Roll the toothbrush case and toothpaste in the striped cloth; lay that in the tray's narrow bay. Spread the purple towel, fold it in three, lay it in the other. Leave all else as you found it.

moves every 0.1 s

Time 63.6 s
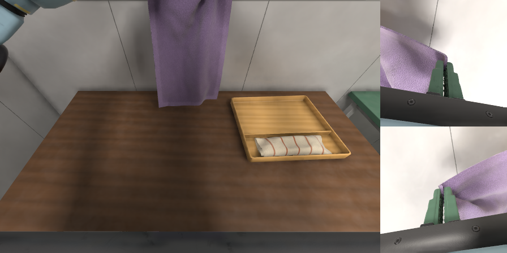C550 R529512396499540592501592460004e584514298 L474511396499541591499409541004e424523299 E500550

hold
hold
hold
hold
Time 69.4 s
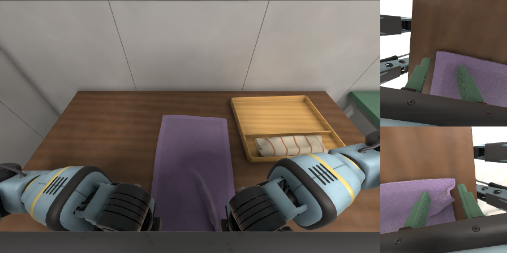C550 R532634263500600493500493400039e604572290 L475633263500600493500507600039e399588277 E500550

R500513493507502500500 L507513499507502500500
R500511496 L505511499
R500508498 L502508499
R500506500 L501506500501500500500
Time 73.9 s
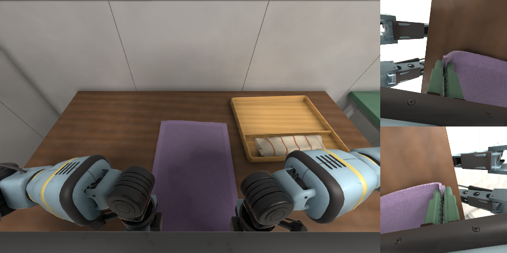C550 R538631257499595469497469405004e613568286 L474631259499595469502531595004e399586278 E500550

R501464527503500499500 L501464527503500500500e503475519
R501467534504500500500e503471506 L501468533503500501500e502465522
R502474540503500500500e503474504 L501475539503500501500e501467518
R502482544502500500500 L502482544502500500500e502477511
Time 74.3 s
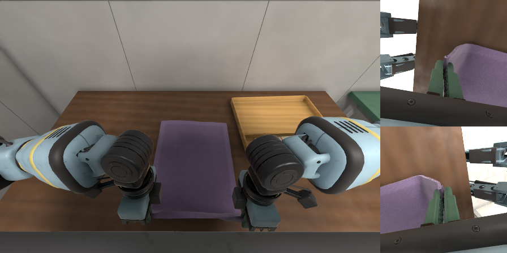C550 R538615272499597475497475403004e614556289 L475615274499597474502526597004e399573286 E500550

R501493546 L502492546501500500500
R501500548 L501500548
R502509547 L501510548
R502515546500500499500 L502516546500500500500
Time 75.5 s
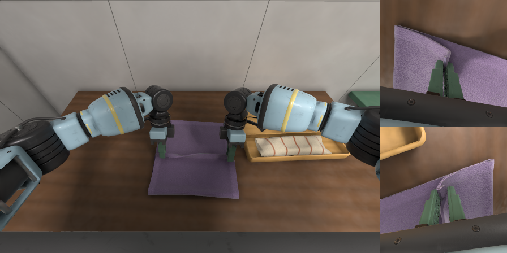C550 R539632323499592460497460408022e596563297 L476631325499592460502540592004e421573295 E500550

R500504505 L500504505499501500500
hold
hold
hold
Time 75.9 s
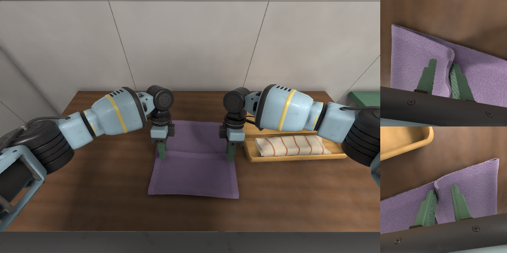C550 R539633325499592460497460408025e595564297 L476632327499591459502541591025e422574296 E500550

hold
hold
R500497507502500500500 L501498506502499500500
R500494515505500500503 L501495514505499500503
R499491525508500500500 L501491526508500500500
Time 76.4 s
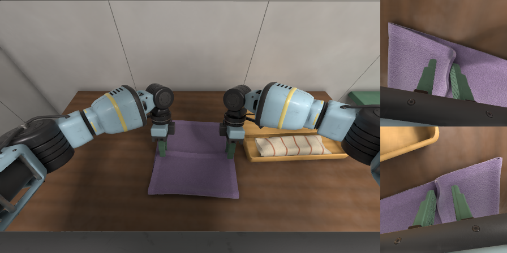C550 R539632327499593462497462408027e594562298 L476632329499592461502539592025e423573296 E500550

R498490534511500499514 L500489535511501500516
R496491541512500499500 L500491541512500499500e510484507
R494494544512500500515 L499495544512500499515
R493498545512500500500e477493508 L499498545512500500500
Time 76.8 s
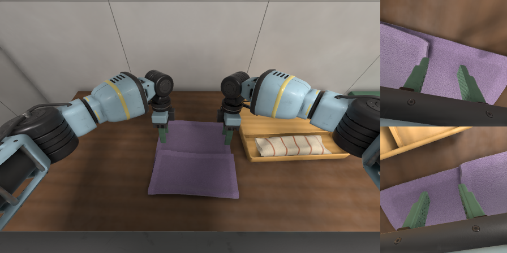C550 R537628345500598479497479402056e588559301 L476628347500598478502522598056e428567299 E500550

R493501544512500499504 L498501544512500500504
R495505542511500499500 L499506541512500500500
R497511537510500500500 L500511537511500500500
R499512527508500500500 L501512527508500500500
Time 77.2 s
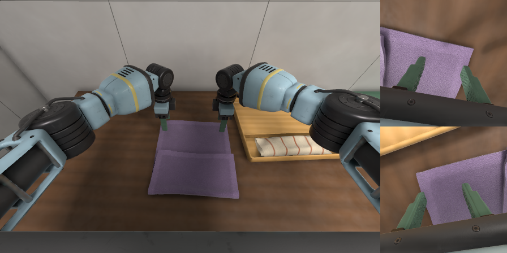C550 R535629361500600493497493400060e576559303 L475629363499600493502507600060e439565301 E500550

R500510517506500500500 L501510517505500500500
R500505508 L500506508
R500502502
hold
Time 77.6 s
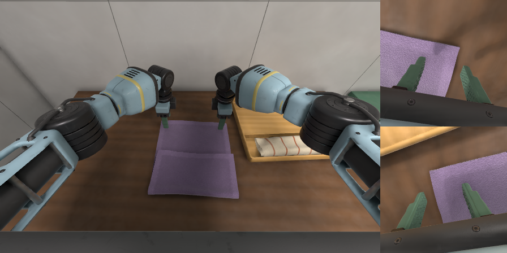C550 R535632367500600500497500400060e573561303 L475632369499600499502501600060e444565300 E500550

hold
R503504501500500500490 L498504502500500500491
R505508503500500500476 L496508503500500500476
R506512503 L496512503
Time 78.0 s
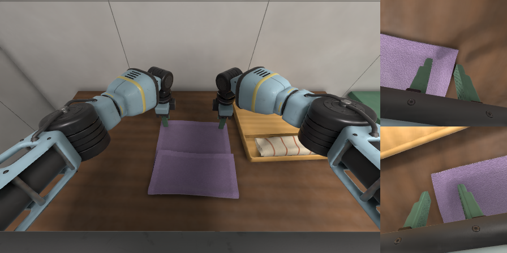C550 R536634368500600500497500400046e573562303 L474634370499600499502501600037e445565300 E500550

R506512503 L496513504
R504510502 L497511503
R502508501 L499508501
R500506500 L500506500
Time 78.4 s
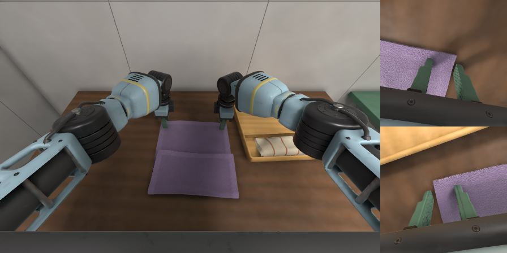C550 R538639369500600500497500400036e571564303 L473638371500600500502500600036e451566300 E500550

R500505500 L500507500
hold
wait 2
R500504500 L499505501
R500504500500500500491 L499504500501500500491
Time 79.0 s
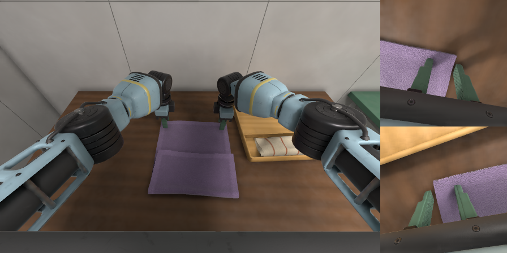C550 R538639369500600500497500400036e570564303 L473638371499600499502501600036e453566300 E500550

R500503498 L499504499
R500503497501500500490 L500504498500500500490
R500504497501500500490 L500504498500500500500
R500504498500500500490 L500504498500500500490
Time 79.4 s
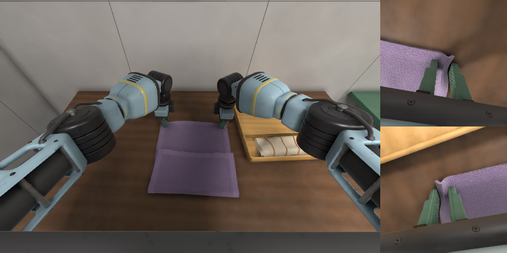C550 R538639368500600500497500400017e573564302 L473638371499600500502500600021e448567300 E500550

R500503497 L499504497500500500490
R500504497500500500495 L499504498501500500494
R501504497500500500495 L499504497500500500495
R501504497
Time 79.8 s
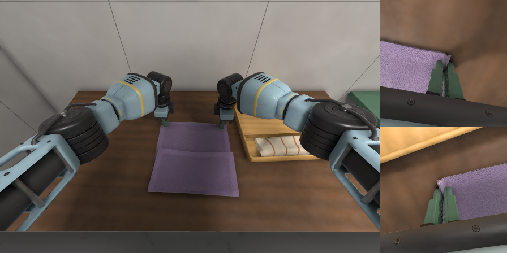C550 R538639367500600501497501400005e575564302 L473638369500600500503500600005e444568300 E500550

L499504498
hold
R500504499499500500490 L499504499500499500490
hold
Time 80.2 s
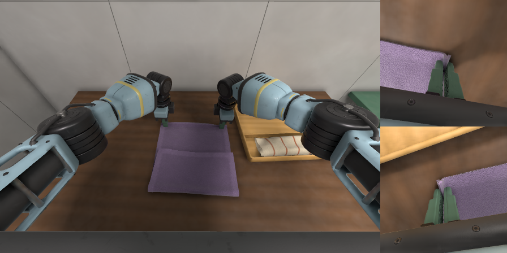C550 R538639367500600501497501400004e575564302 L473638369500600500502500600004e443568300 E500550

hold
hold
hold
R501496497 L499496498
R501487495 L500487496
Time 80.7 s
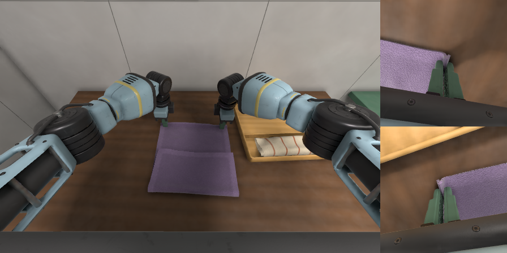C550 R538637365500600500497500400004e576564302 L473636368500600500502500600004e441568300 E500550

R501472492 L500472491500501500500
R500461485501499500500 L500462485
R500460477502499500500 L499461477501500500500
R500466470502500500500e532480495 L499464471502500499500
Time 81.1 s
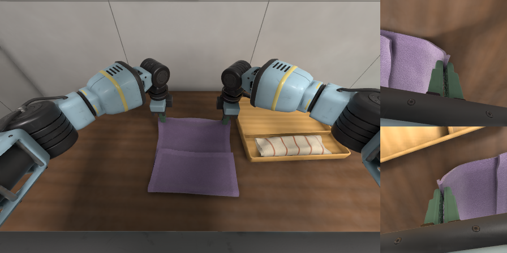C550 R538622358500600503498503400004e588557301 L473621360499600502503498600004e428564300 E500550

R499472465502501500500 L499471464503500499500e459492493
R498478460504500500500 L499477459504500500500
R498487455505500500500 L499486455505500500500
R499495451506500500500 L499494452506500499500
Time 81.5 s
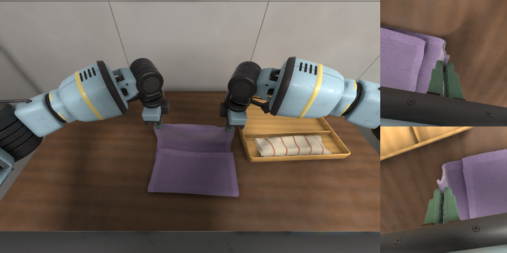C550 R537613340500599510498510401004e601551297 L473613342500600510503490599004e411562296 E500550

R499504451507500500500 L500503450507500499500
R499512452508500500500e518505489 L500512450508500500500
R498518453508500500500e513508491 L500519452509500500500
R498522454509500500500 L500522455509500499500
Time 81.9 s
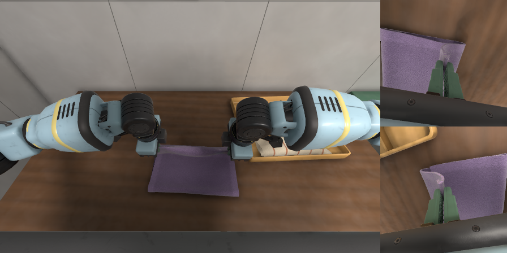C550 R537617322501598521498521402004e610553292 L473617324500598521503479598004e400567289 E500550

R498525457509500500500 L500524457509500499500e488516487
R498526460509500500500 L499526460509500499500e492517488
R499524464507500500500 L499524464507500499500
R499520468505500500522 L500520468505500500522
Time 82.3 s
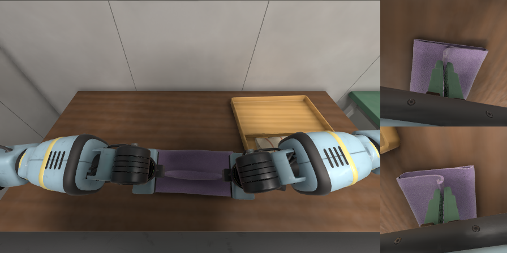C550 R537629302501594534498534406004e611562289 L473628304501594534503466594004e396575283 E500550

R499515476504500500500 L500515476504500500500
R499511484 L501510484
R499506492 L500506492
R500502497500500499511 L500503497500500500511
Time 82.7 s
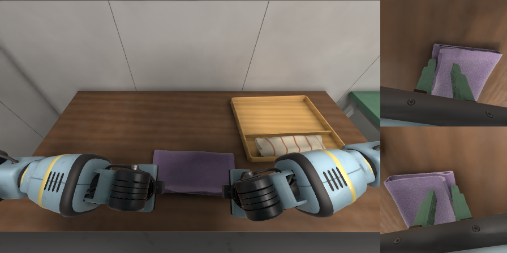C550 R536633296501593537498537407033e610568288 L473632298501593537503463593033e396579281 E500550

R500499500497500500500 L500500499497500500500
R500498500493500500518 L500498500493500501517
R501497501489500500500e502488502 L500496501489500501500
R501496500486500500515 L500496500486500501515
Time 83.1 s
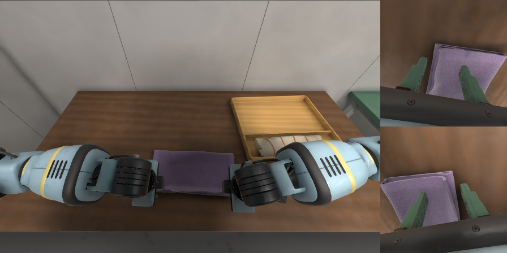C550 R536632296501597526498526403062e610565289 L473631298500597525503475597061e396578282 E500550

R500495500487500500500 L500495500487500500500
R499496500489500500500 L500496500489500500500
R500497500493500501500 L500497500493500500500
hold
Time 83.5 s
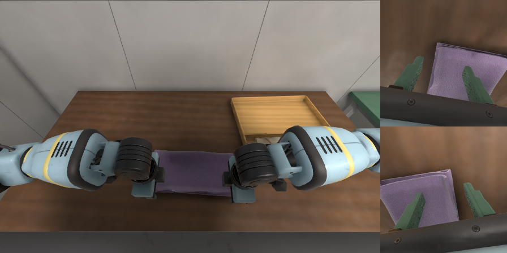C550 R536630296500599512498512401066e611562289 L473630298501599512503488599066e397576283 E500550

R500500500
hold
R500500500500500499493 L500501500500500500493
R501504500 L499504500
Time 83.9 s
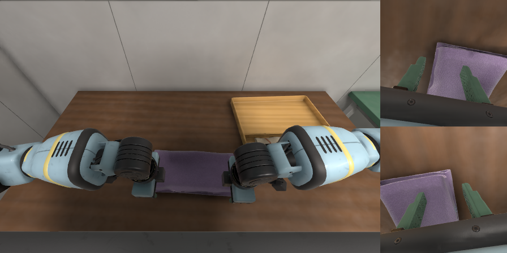C550 R536630296501599512498512401059e611562289 L473630298501599512503488599059e397576283 E500550

R501509501500500500484 L498509501500500501486
R502514502 L498514502
R502517502 L499517502500500500500
R501515501 L498515501
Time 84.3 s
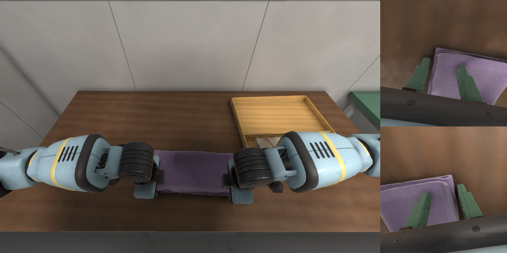C550 R537636297501599512498512401045e611565288 L473635299500599512503488599045e397578282 E500550

R500511500 L499511501
R500507500 L499507500
R501505500 L500505500
R500505500
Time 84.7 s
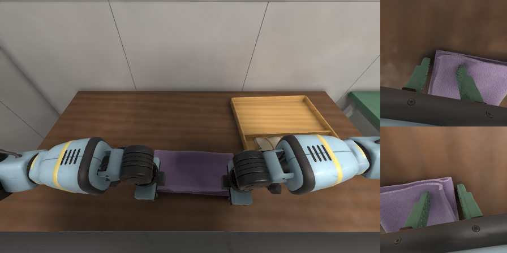C550 R537638297501599513498513401045e611567288 L472638299500599512503488599045e397579281 E500550

L499504500
hold
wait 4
R501503500499500500489 L500503501499500500489
R501503502 L500503502
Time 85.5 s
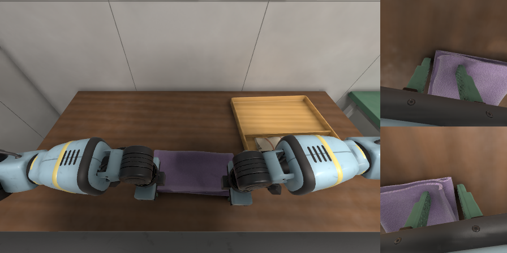C550 R537638297501599514498514401040e611567288 L472638299500599513503487599036e396579281 E500550

R500503502498500500490 L500504502498500500490
R500503503498500500490 L500503503498500500490
R500504503499500500490 L499503503499500500490
R501504503499500500490 L499504504499500500490
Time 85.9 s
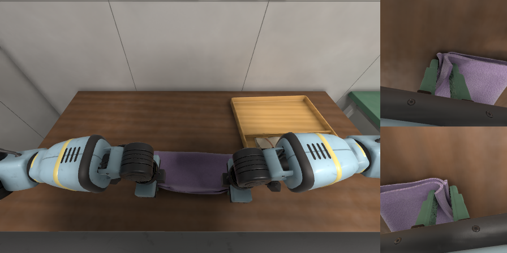C550 R537638299501599513498513401022e611566288 L472638301500599513503487599020e397579281 E500550

R501504502499500500490 L500504503499500501491
R501504502498500500491 L500503504499500501492
R501504503499500500493 L500504504499500500493
R501504503499500500494 L499504503499499500494
